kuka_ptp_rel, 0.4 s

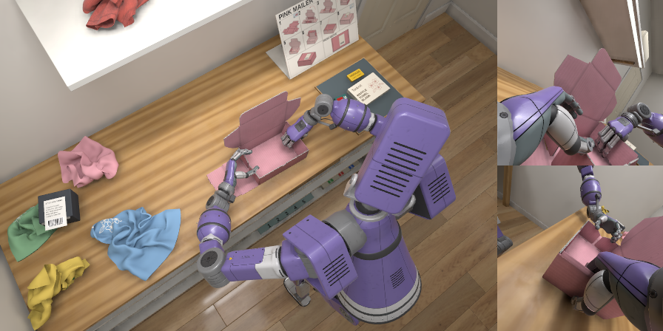R joints 65 41 -46 94 83 -71 -54, 482 -124 839, 4 0 -100, 5 100 1, 24, tips 16 31 123, 21 70 125, 4 70 125, -12 72 121. L joints 70 54 -81 87 24 38 102, 492 88 906, -10 -98 -19, -94 16 -31, 51, tips 19 -16 124, 21 -82 125, 4 -82 125, -10 -85 121. Torso joints 433. Base. Camera 31 455 2212, 32 -24 -92, -57 -82 2

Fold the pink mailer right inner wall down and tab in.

R: PTP_REL {A1 0.06, A2 0.12, A3 0.23, A4 -0.76, A5 0.99, A6 -0.49, A7 -1.34}
R: GRIP(3.4)
R: SET_thumb({thumb_x -0.5, thumb_y 7.0, thumb_z -2.0})
R: SET_index({index_x -0.8, index_y -5.7, index_z -1.1})
R: SET_middle({middle_x 0.4, middle_y -4.1, middle_z -0.6})
R: SET_ring({ring_x 0.0, ring_y -3.1, ring_z 0.0})
L: GRIP(54.4)
